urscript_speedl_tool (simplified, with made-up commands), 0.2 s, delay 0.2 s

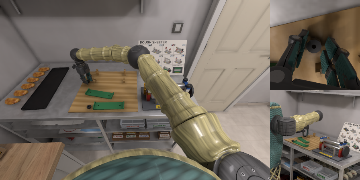R -402 599 707, 0 100 0, 48 0 88, 36. Base. Head -19 45. Camera 1493, 0 71 70, 100 0 0

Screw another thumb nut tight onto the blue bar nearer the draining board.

speedl(in_tool([-0.003, -0.003, -0.004, 0.00, 0.00, 0.00]), a=5)
rq_move(216)
set_base([0.000, 0.000, 0.00])
set_head([0.00, 0.00])
